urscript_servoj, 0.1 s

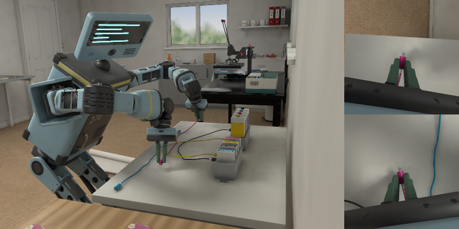R joints 133 33 -108 110 -98 97 -29, 498 -219 37, 10 -41 -91, -97 -24 0, 12. L joints 141 61 -118 113 -105 93 -49, 487 409 43, 7 42 -91, 98 -17 0, 12. Torso joints 323. Camera 929 -1283 493, -33 91 -24, 94 33 -3
servoj([2.3262, 0.5829, -1.8927, 1.9133, -1.7052, 1.6991, -0.5036]) # right
rq_move(228) # right
servoj([2.4684, 1.0687, -2.0525, 1.9796, -1.8305, 1.6212, -0.8494]) # left
rq_move(228) # left
set_torso([0.323])

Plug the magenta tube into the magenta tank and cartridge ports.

servoj([2.3613, 0.5611, -1.8748, 1.8729, -1.7431, 1.6619, -0.7359]) # right
rq_move(255) # right
servoj([2.5099, 0.9783, -2.0474, 1.9464, -1.8261, 1.5608, -1.0276]) # left
rq_move(255) # left
set_torso([0.322])
